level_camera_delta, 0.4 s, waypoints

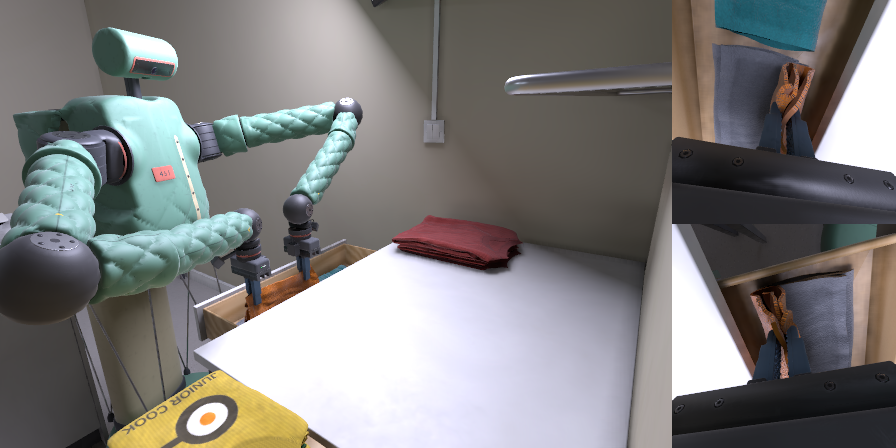R -241 475 914, 3 100 -2, -77 3 64, 9. L -118 476 1059, 2 100 -2, 77 -3 -63, 8. Base. Camera 1285, -1 29 96, 100 4 0

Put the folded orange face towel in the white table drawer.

R467546528497500497497 L467547527498500497496 B500500500
